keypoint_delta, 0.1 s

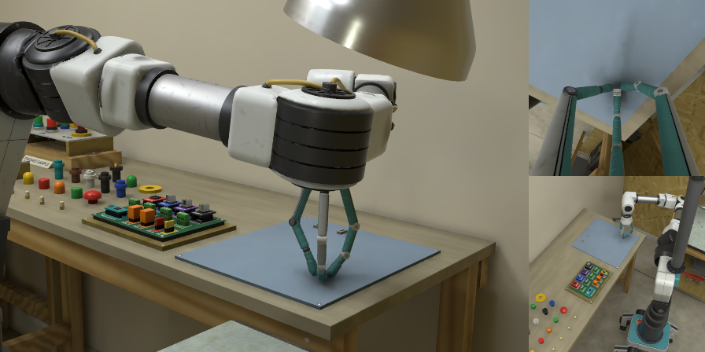R 102 403 1094, 0 100 0, 79 0 -61, 14, tips 0 -13 199, 12 8 200, -11 7 199. Base. Camera 418, 0 22 98, 100 -2 0

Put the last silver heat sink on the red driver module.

R500497500511501491489501508t500505499i493496497m507497498 B500500500
